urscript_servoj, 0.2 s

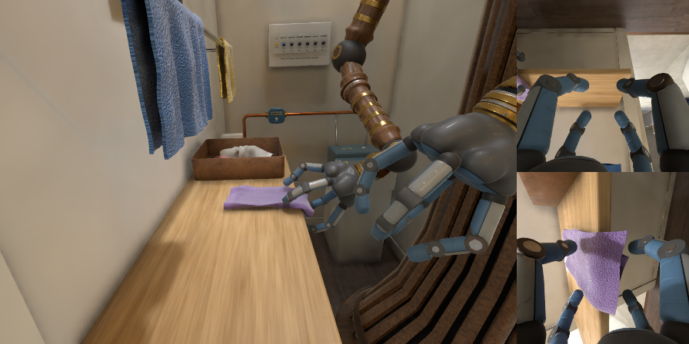R joints 34 28 -141 81 -35 -88 -14, 446 -17 850, 85 -11 -51, -29 71 -65, 119, tips 0 -70 179, 69 0 179, 0 69 179, -69 0 178. L joints -36 -53 17 129 -4 -46 -14, 354 305 984, 58 0 -81, -58 71 -41, 70, tips 0 45 179, 45 0 179, 0 -45 179, -45 0 179. Torso joints 667. Base. Camera 534 632 1202, 3 -93 -36, -100 -2 -3
servoj([0.5933, 0.4904, -2.4540, 1.4074, -0.6148, -1.5358, -0.2499]) # right
rq_move(100) # right
set_thumb([0.000, -0.070, 0.179]) # right
set_index([0.069, 0.000, 0.179]) # right
set_middle([0.000, 0.069, 0.179]) # right
set_ring([-0.069, 0.000, 0.178]) # right
servoj([-0.6230, -0.9173, 0.2994, 2.2465, -0.0690, -0.7947, -0.2445]) # left
rq_move(164) # left
set_thumb([0.000, 0.045, 0.179]) # left
set_index([0.045, 0.000, 0.179]) # left
set_middle([0.000, -0.045, 0.179]) # left
set_ring([-0.045, 0.000, 0.179]) # left
set_torso([0.667])
set_base([0.000, 0.000, 0.0000])

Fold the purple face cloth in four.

servoj([0.5873, 0.4799, -2.4408, 1.4035, -0.6152, -1.5480, -0.2629]) # right
rq_move(105) # right
set_thumb([0.000, -0.068, 0.179]) # right
set_index([0.066, 0.000, 0.179]) # right
set_middle([0.000, 0.066, 0.179]) # right
set_ring([-0.066, 0.000, 0.178]) # right
rq_move(163) # left
set_index([0.044, 0.000, 0.179]) # left
set_middle([0.000, -0.044, 0.179]) # left
set_ring([-0.044, 0.000, 0.179]) # left
set_base([0.000, 0.000, 0.0002])
